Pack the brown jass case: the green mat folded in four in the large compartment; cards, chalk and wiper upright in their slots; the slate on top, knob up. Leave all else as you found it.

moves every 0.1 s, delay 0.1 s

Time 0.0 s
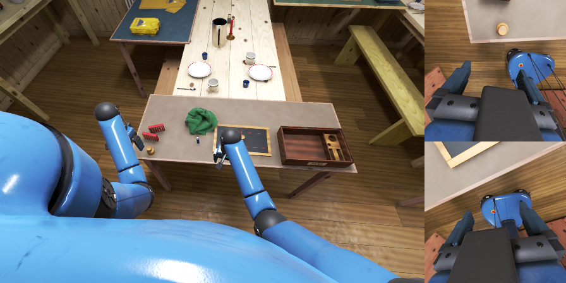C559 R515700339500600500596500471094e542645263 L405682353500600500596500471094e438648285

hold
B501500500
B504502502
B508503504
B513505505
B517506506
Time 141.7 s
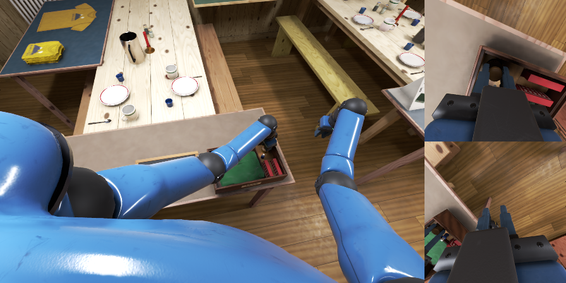C559 R625679366504598517598500479022e584625286 L568701362525596510537500407025e496628303

L499510499
L500511500
L500509500501500500510
L498507499500500500506
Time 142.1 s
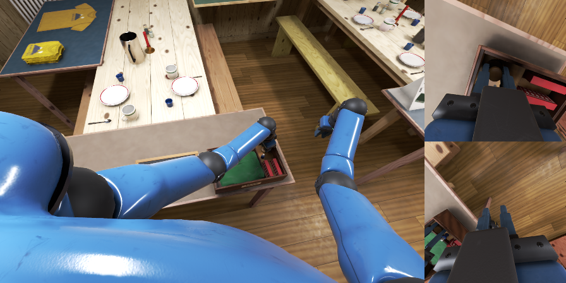C559 R625679366504598517598500479022e584625286 L568704362526596510537500407025e496627303

L499502499500500500500
hold
L500499500
L500492500
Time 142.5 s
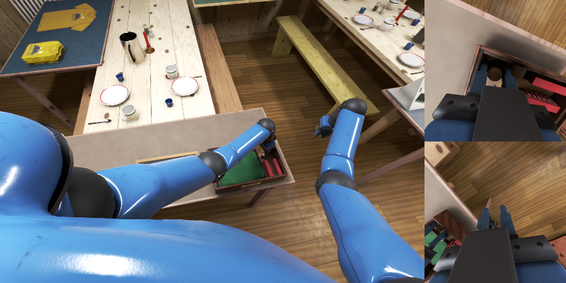C559 R625679366504598517598500479022e584625286 L567705362526596510537500407031e496627303

L500484500
L497478499
L492474498500500500531
L484471496500499500500
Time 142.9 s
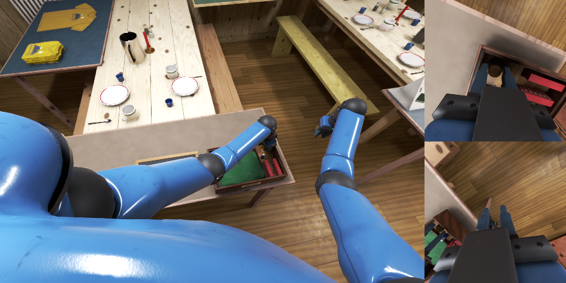C559 R624679366504598517598500479022e584625286 L567699362526596511537500407031e494629302

L476469494500498500500
L464480492499496501500
L453493489499495501500
L448501488498494502500
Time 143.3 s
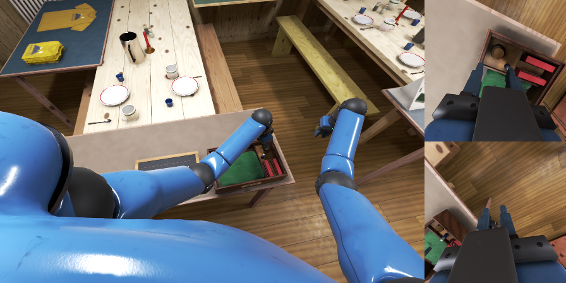C559 R625679366504598517598500479022e584625286 L556688360525596511540500408054e486637296

L447504488498493502500
L447505488499492502500
L447506487499492502500
L447506487499493501500
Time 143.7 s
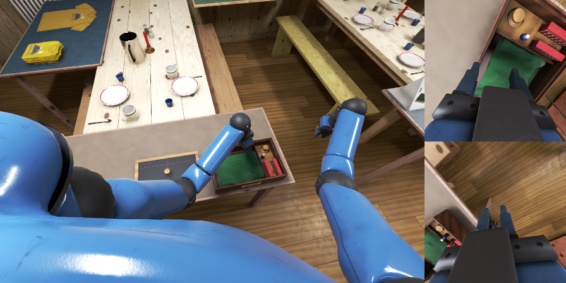C559 R625679366504598517598500479022e585625286 L534689354522597512549500413062e472646286

L447506487499493501500
L447506488498493502500
L448505488498493502500
L448505488499492502500
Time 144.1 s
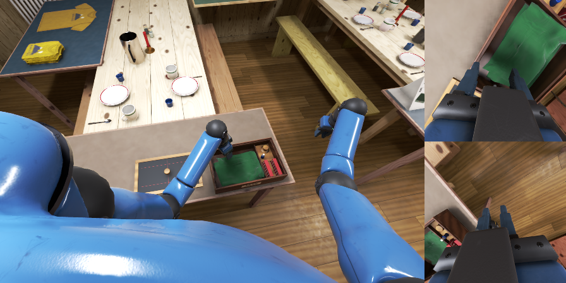C559 R625679366504598517598500479022e585625286 L510691349519597512559499419062e459651275

L447506487499492502500
L447505487499493502500
L448505488499493502500
L448505488499493502500
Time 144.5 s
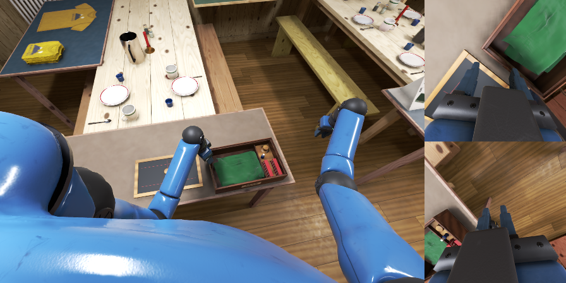C559 R625679366504598517598500479022e584625286 L487693343515598513567499426062e451653262

L447506488499493502500
L447506488499492502500
L448505488499492502500
L450505489499493502500
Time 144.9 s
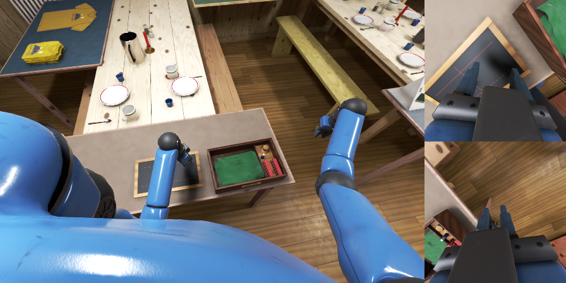C559 R625679366504598517598500479022e585625286 L464696338512598512575499434062e450652252

L454505490499494502500
L464504492499495502500
L475502495499497502500
L487501498
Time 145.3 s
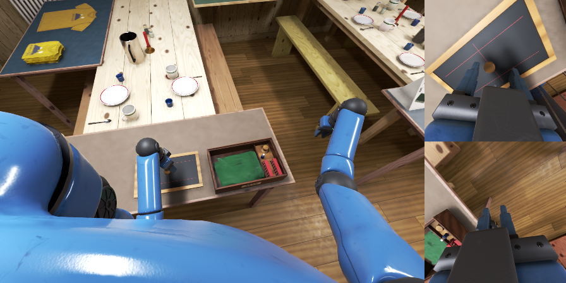C559 R625679366504598517598500479022e585625286 L445697333510599512581499441062e452652248

hold
hold
hold
L500506500500499500500
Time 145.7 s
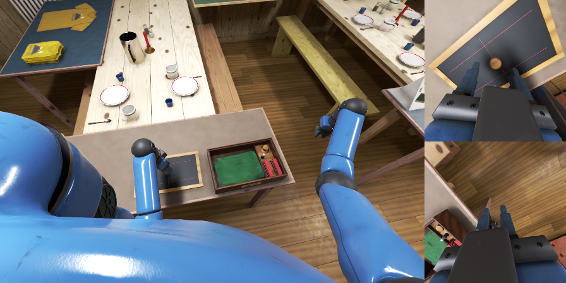C559 R625679366504598517598500479022e584625286 L442698332508599511581500442062e453652248

L501513500
L501518500500499500500
L500519500
L500518499
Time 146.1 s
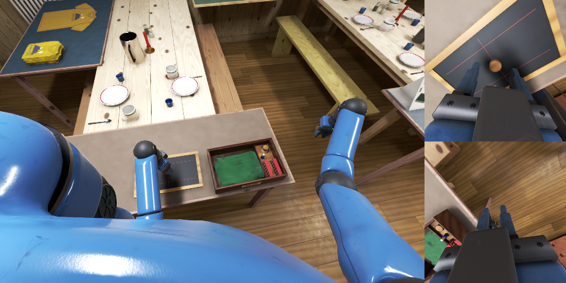C559 R625679366504598517598500479022e585625286 L442703333508599512582500443062e453652248

L500517499
L500515500
L500512500
hold
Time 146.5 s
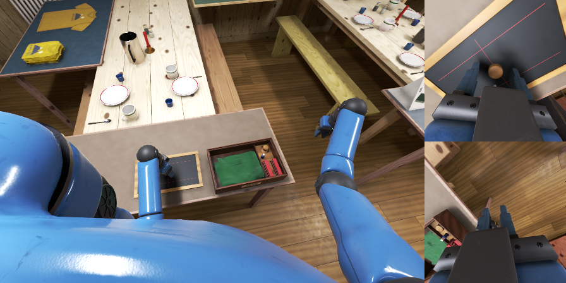C559 R625679366504598517598500479022e584625286 L442710333508599511582500443062e453652247

L500502499
hold
L500500500500500500494
L500499500
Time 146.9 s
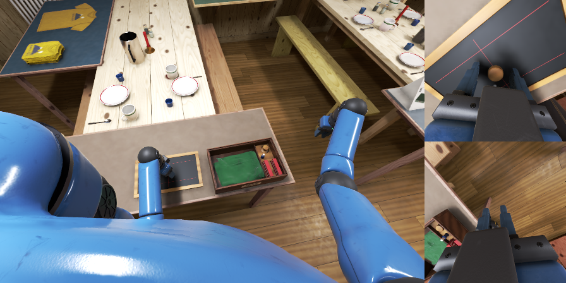C559 R625679366504598517598500479022e584625286 L442712332508599512582500443062e453652247

hold
hold
hold
L500500500500500500494
hold
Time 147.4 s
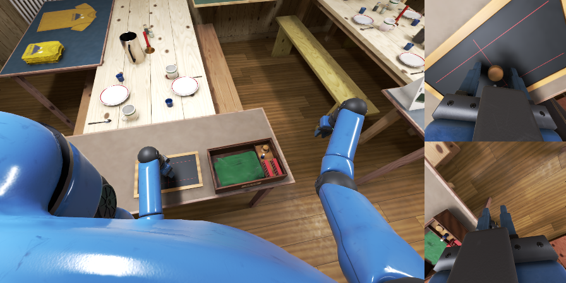C559 R625679366504598517598500479022e584625286 L442712332508599512582500443056e453652247

L500500500500500500494
hold
L500499500500500500494
hold
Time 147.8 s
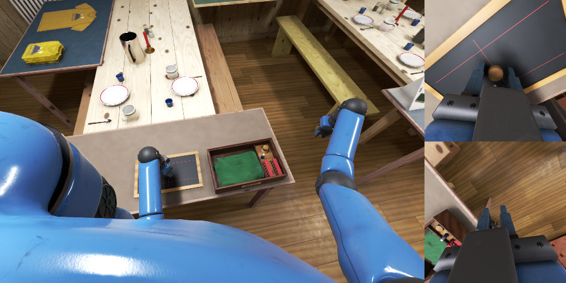C559 R625679366504598517598500479022e584625286 L442712332508599512582500443044e453652247

L500500500500500500494
hold
L500500500500500500494
hold
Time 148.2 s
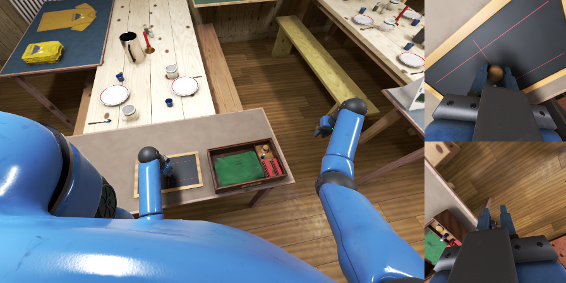C559 R625679366504598517598500479022e584625286 L442712332508599512582500443032e453652247

L500499500500500500494
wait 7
L500498500
hold
hold
L501490500
L503481500
L507470502
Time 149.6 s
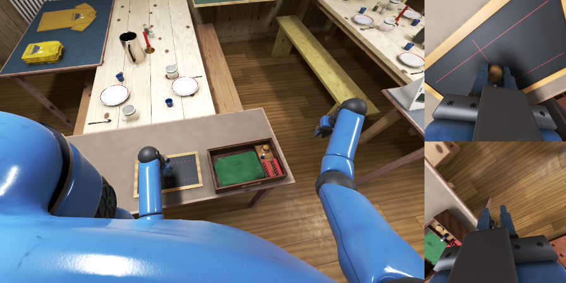C559 R625679366504599517598500479022e585625286 L443711332508599511582500443029e453652247

L511459501
L515456500
L519459501501500500500
L525465502
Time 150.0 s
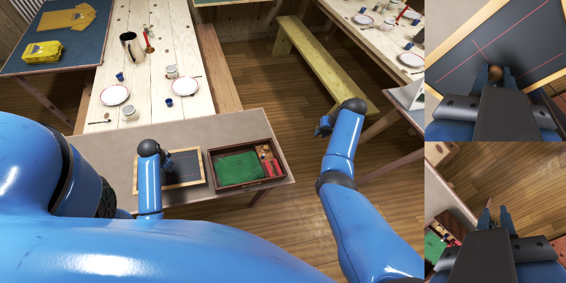C559 R625679366504599517598500479022e585625286 L447697332508599511582500443029e452652247

L532471503
L540481504
L547490504
L550495503
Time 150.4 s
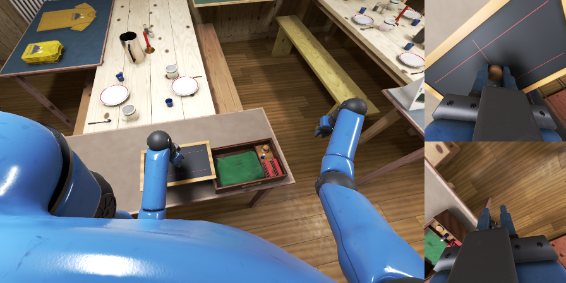C559 R625679366504599517598500479022e585625286 L461687334507599511583500444029e450652251

L549496503
L549496504501500499500
L549496504
L549496504500500500500
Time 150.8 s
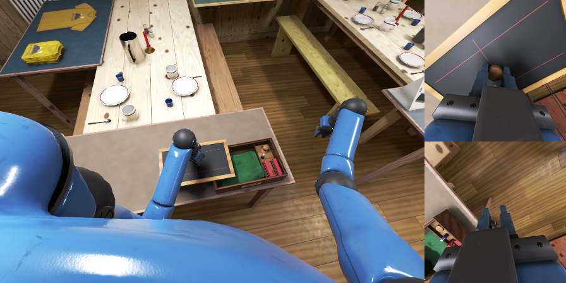C559 R625679366504599517598500479022e584625286 L482687335507599511583500444029e449653257

L549496504500500500500
L550496503
L550496503501500499500
L549495504
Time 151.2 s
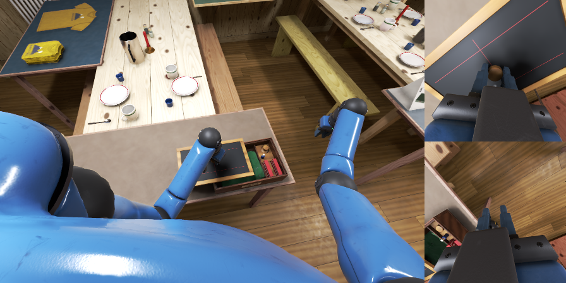C559 R625679366504599517598500479022e584625285 L503688337507599511583500445029e455652267

L549495504
L546496503500500499500
L542496503
L533497503
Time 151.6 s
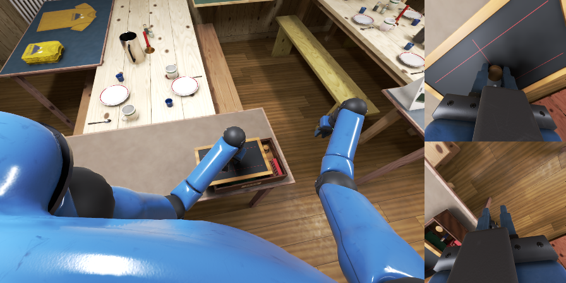C559 R624679366504599517598500479022e584625285 L524689339507599511584500445029e466650276

L526497502
L520498501
L516498501
L509497500
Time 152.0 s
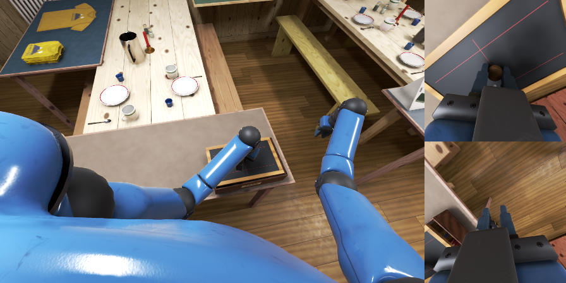C559 R624679366504599517598500479022e584625285 L536690340507599511584500445029e473647280

hold
hold
hold
hold
hold
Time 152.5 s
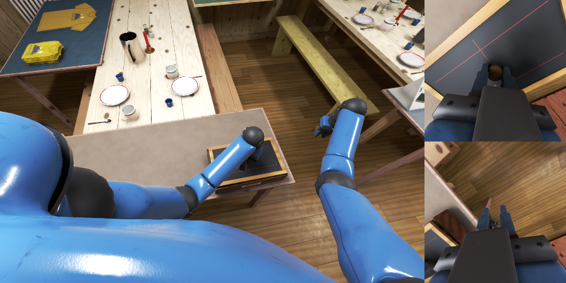C559 R625679366504599517598500479022e584625285 L538690340508599511584500445029e475647281

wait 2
L500496498501499500500
L500497498
L500499498500499500500
L500501499
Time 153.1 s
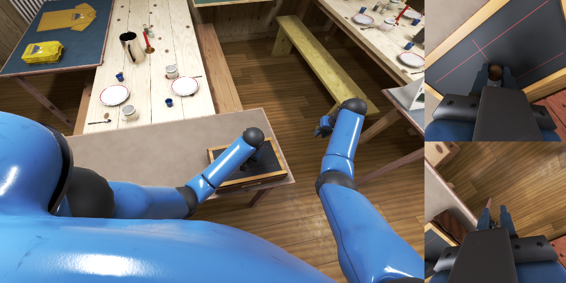C559 R624679366504599517598500479022e584625285 L538691340507599512584500446029e474647281

L500502499
L499501499
hold
L499496499
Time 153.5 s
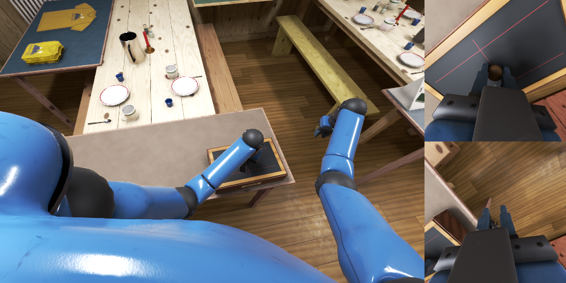C559 R624679366504599517598500479022e584625285 L538694340507599511584500446029e474647281

hold
hold
L500500499501500500523
hold
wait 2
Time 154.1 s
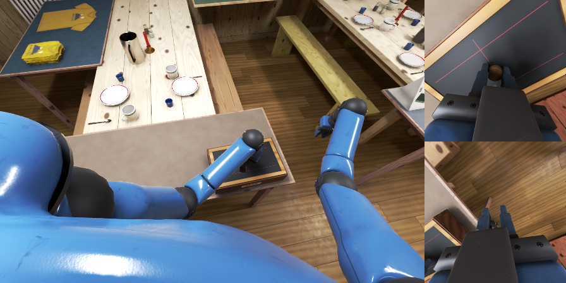C559 R625679366504598517598500479022e584625286 L539694340508599512584500446029e474647281

hold
hold
hold
hold
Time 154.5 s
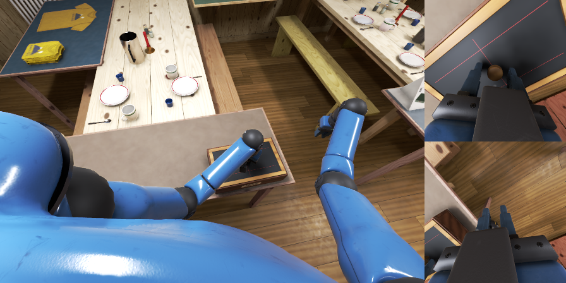C559 R625679366504598517598500479022e584625286 L538694340507599512584500446052e474647281

L500496500
L500488500
L498482500
L494480500
L484481500
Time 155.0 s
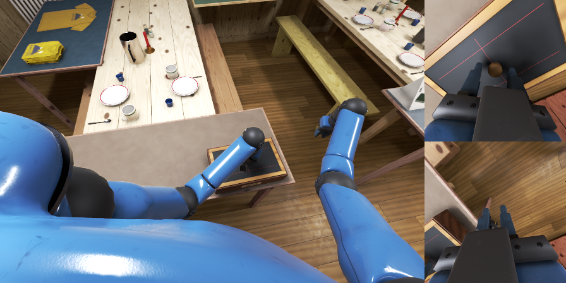C559 R625679366504598517598500479022e584625286 L538689340507599512584500446052e474647281

L471485501500500499500
L460489502501500499500
L455490502
L453491502501500500500
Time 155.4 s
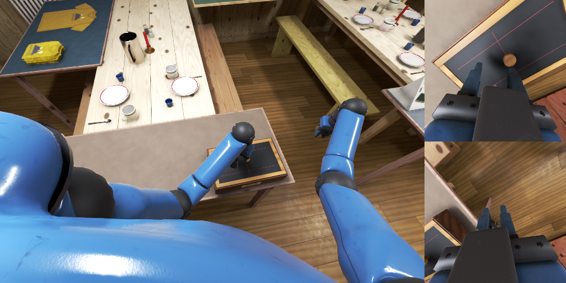C559 R624679366504598517598500479022e584625286 L527683341509599513584500446052e468649278

L454491503502500500500
L455491502502500500500
L458491502
L465493502501500500500
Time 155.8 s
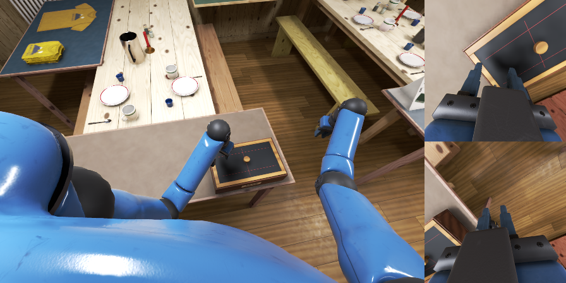C559 R625679366504598517598500479022e585625286 L507679341510598515584500446052e459651272

L476495501
L487497501
L495499500
L499499500
